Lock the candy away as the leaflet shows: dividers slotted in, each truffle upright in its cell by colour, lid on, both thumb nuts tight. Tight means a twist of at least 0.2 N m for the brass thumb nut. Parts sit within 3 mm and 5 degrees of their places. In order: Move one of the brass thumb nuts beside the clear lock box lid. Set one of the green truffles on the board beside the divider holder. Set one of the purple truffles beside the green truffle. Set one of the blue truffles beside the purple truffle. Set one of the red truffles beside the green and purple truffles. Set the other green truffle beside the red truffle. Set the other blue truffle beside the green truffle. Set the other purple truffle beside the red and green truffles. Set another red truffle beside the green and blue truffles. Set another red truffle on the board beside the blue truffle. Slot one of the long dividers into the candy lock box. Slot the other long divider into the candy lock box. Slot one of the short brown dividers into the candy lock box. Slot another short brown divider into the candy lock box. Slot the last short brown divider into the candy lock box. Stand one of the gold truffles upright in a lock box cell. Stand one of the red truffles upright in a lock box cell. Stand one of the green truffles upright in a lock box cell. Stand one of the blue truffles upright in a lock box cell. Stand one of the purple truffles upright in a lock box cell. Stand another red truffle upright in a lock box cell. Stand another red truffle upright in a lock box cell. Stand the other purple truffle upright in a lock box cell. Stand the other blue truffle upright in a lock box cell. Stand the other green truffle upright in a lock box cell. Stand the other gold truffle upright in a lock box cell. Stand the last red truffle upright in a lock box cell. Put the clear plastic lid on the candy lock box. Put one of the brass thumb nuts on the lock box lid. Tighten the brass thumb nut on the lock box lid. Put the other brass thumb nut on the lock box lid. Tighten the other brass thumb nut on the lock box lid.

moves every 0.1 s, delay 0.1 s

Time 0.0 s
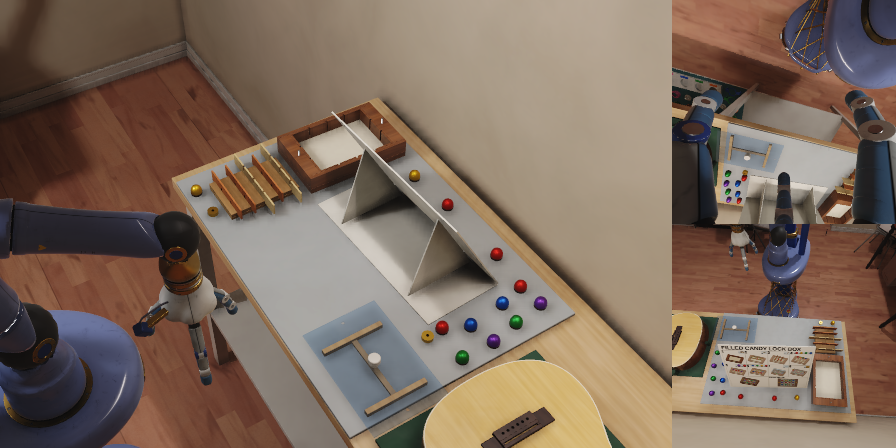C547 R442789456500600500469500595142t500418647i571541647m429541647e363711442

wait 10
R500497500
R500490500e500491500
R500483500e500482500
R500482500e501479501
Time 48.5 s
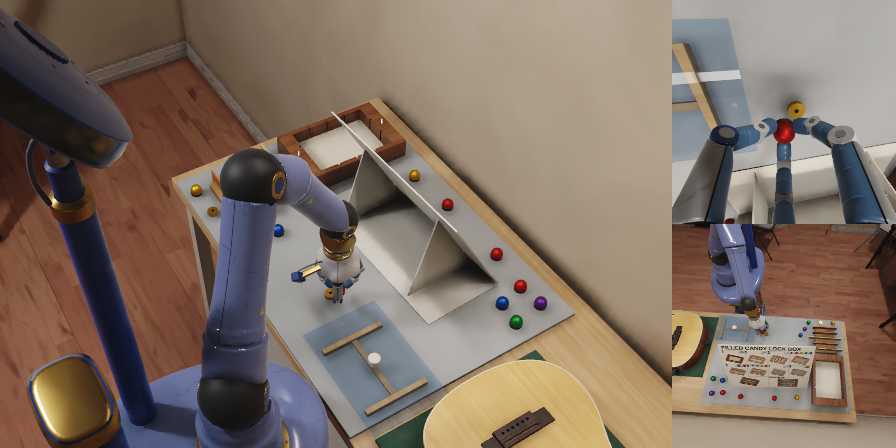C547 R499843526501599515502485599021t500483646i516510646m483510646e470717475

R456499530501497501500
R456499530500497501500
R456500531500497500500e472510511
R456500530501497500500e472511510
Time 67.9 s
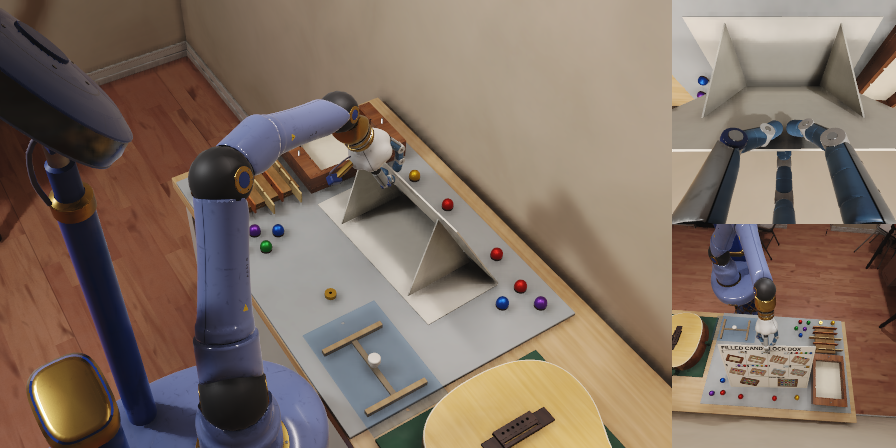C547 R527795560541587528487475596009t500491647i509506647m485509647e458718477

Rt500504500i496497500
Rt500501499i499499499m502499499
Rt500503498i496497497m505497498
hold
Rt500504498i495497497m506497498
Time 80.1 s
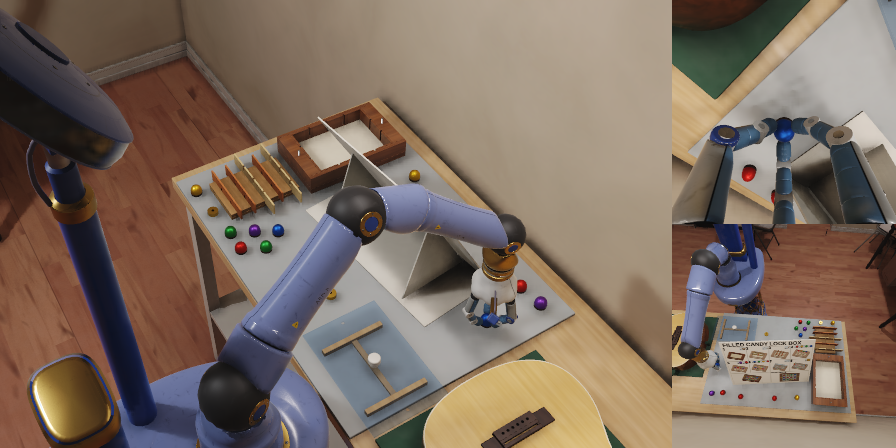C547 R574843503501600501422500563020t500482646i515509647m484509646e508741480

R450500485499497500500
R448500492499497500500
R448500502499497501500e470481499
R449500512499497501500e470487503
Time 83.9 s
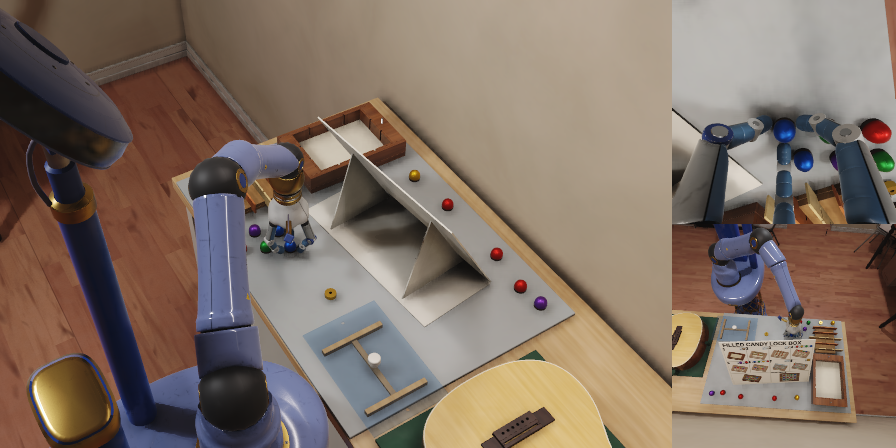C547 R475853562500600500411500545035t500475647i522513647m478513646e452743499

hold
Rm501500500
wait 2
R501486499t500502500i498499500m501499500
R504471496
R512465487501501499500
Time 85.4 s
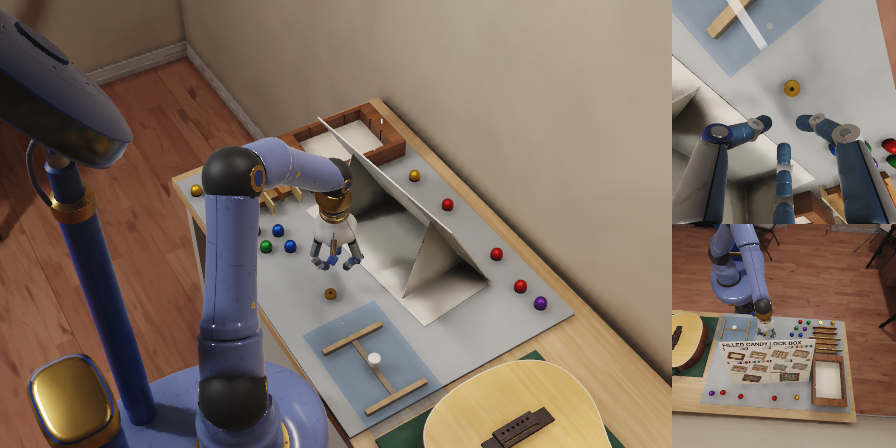C547 R505836533503600506417499555033t500476647i521512647m478512647e464721480

R537500462501504499500
R537499463502504498500
R537499463502505498500
R537500463501505499500e518495489
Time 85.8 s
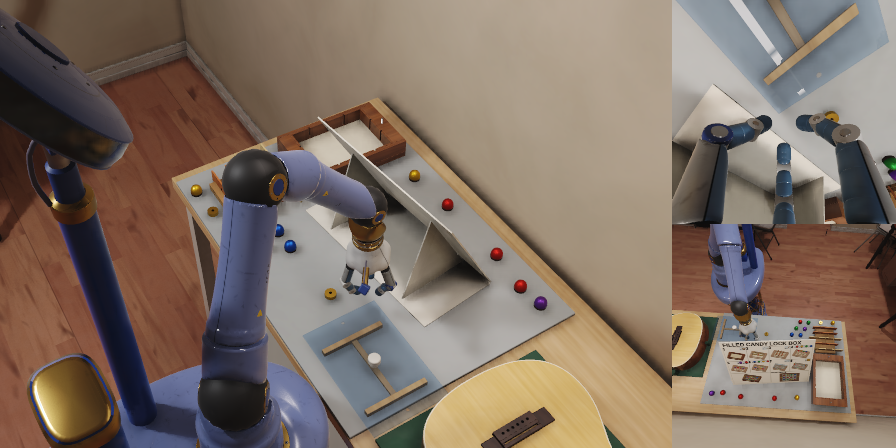C547 R521836516506599509421499561033t500476647i521512647m478512647e473717473

R538501465501504499500e519498491
R541501469502505498500e522500492
R544501473502505498500e524504495
R548502482502505499500
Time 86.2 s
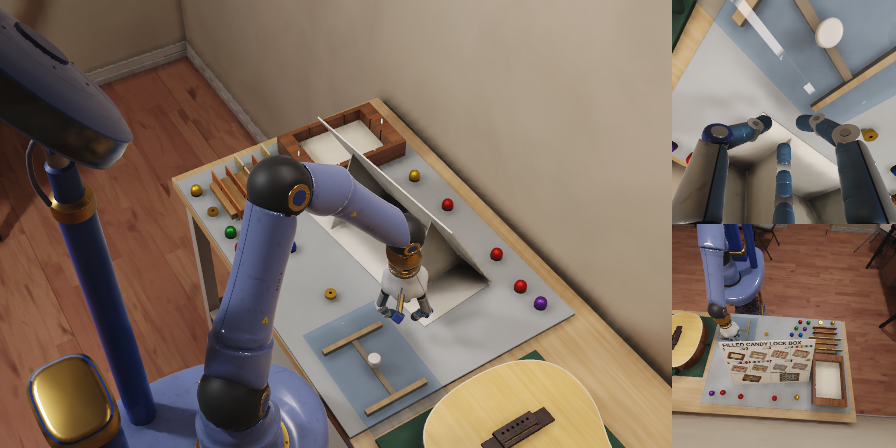C547 R537836504508599511425499566033t500476647i521512647m478512647e480716470

R550503490502505499500
R552503499502505498500
R551504507503505498500
R549505514503505499500
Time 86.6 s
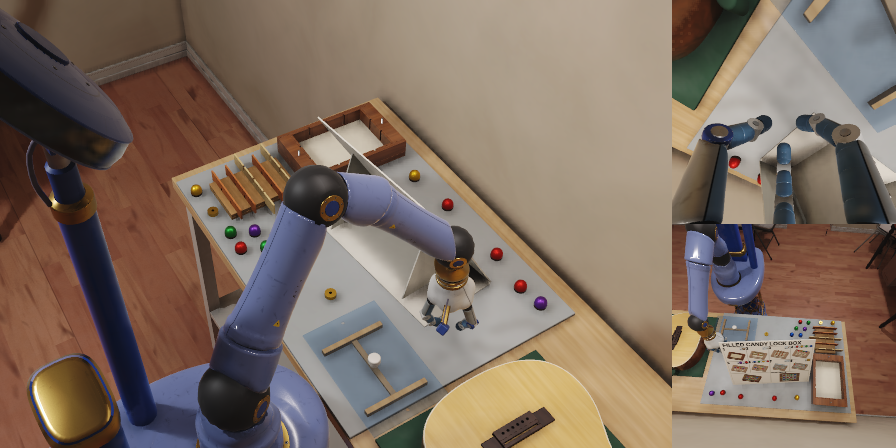C547 R560838501510599513430497571033t500476647i521512647m478512647e493722471

R548505519503505499500e526529514
R547505522503505498500
R547505523503504498500
R548505522503504498500
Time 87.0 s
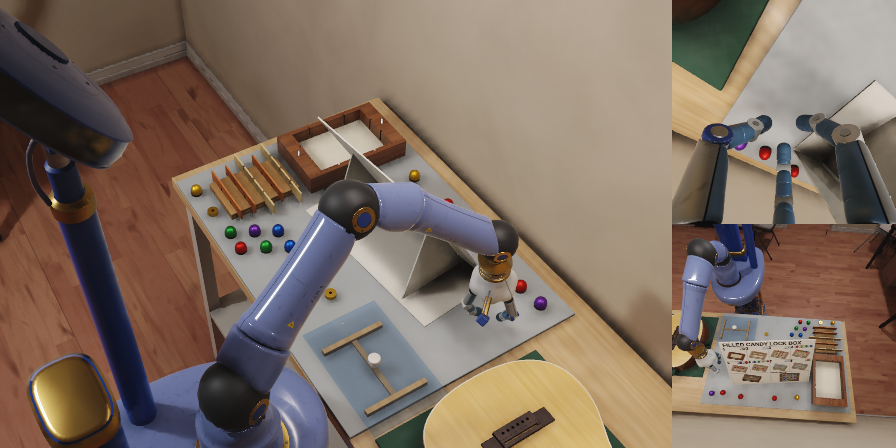C547 R584841510511598516436495576033t500476647i521512647m478512647e509739477

R547506523503505498500
R544505523503504498500
R540504520503504498500
R530503515
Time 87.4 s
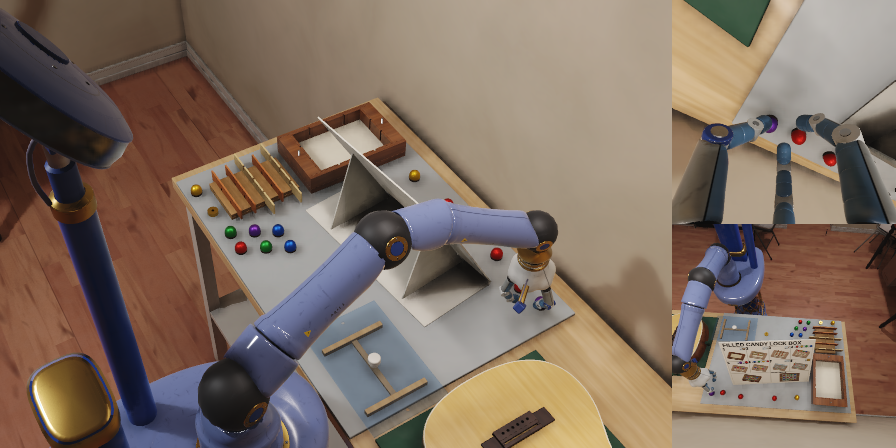C547 R601843518513598518440494580033t500476647i521512647m478512647e519754478

R519502511502502499500
R509501506
hold
hold
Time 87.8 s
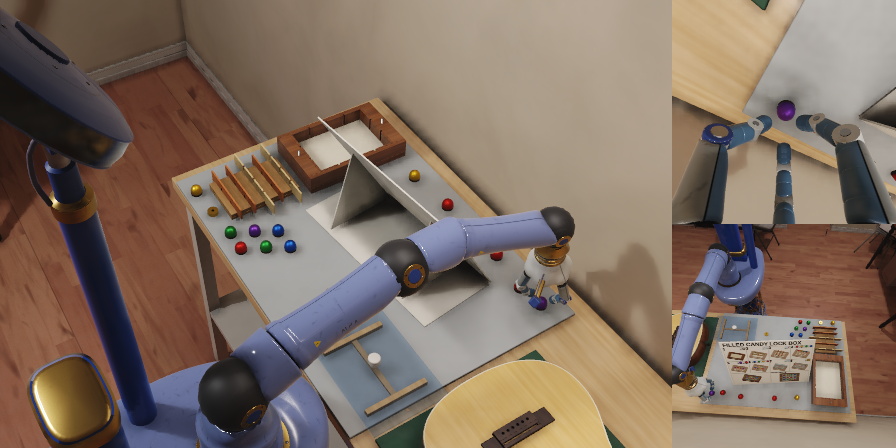C547 R608844522514597519442493581033t500476647i521512647m478512647e527768475

hold
hold
R500510501
R500520500
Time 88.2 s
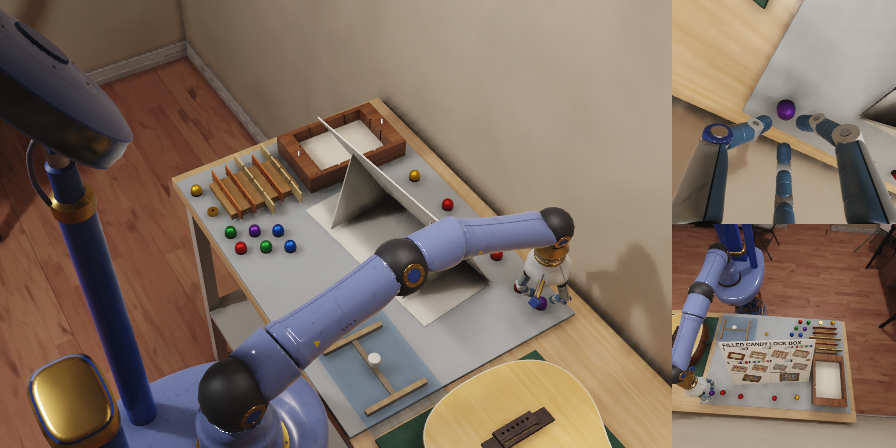C547 R608845522515597519442493581033t500476647i521512647m478512647e527769475

R500521500
R500515500
R499508500
hold
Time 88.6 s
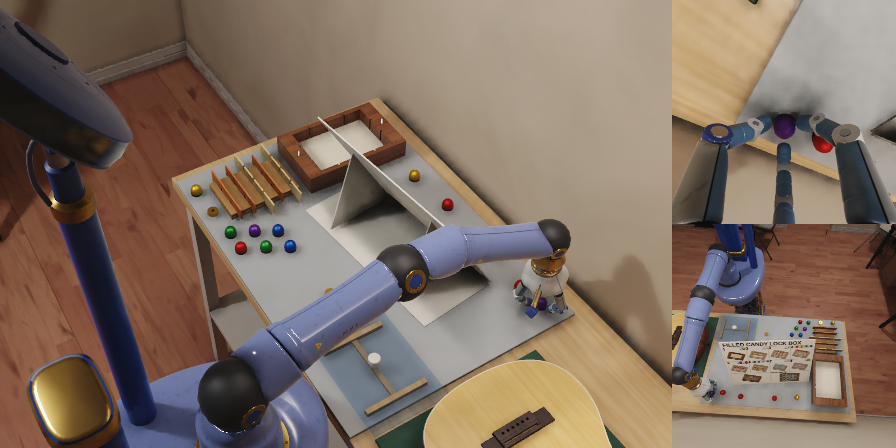C547 R608853522514597519442493581033t500476647i521512647m478512647e528772476

R500499500
hold
Rt500503500i497498500m503498500
R500500500t500505500i495497500m505497500
Rt500505500i495497500m505497500
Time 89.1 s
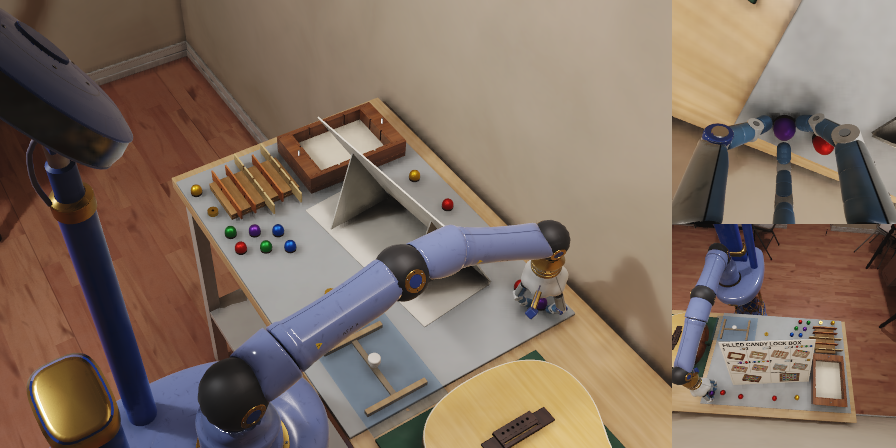C547 R608852522515597519442493581029t500478647i519511647m480511647e528772476

Rt500505500i494497500m505497500
Rt500500499i499499500m505497500
Ri499499499m506497500
Rt500505498i493496496m505497497
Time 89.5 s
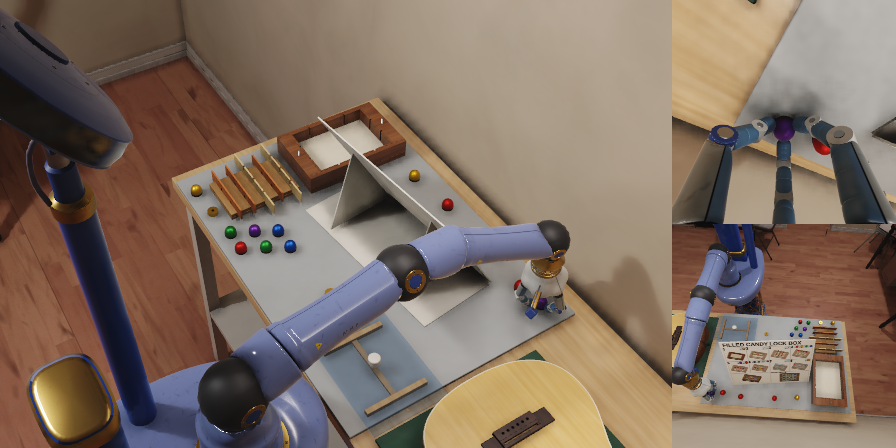C547 R608852522515597519442493581024t500479647i518510648m484509648e528772476

Rt500509497i489493494m508496495
Rt500510497i488494495m508496495
Rt500508497
Ri490493495
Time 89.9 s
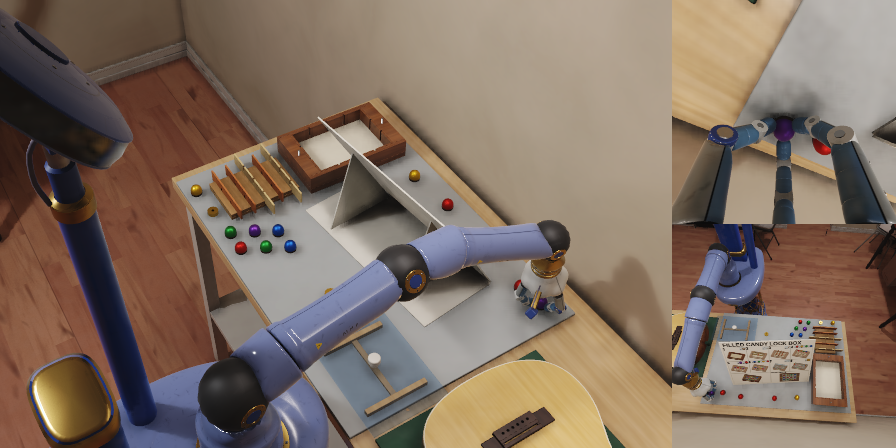C547 R608852522515597519442493581021t500481646i516510647m485508647e528772476

hold
hold
R498487499
R494475496e489475505
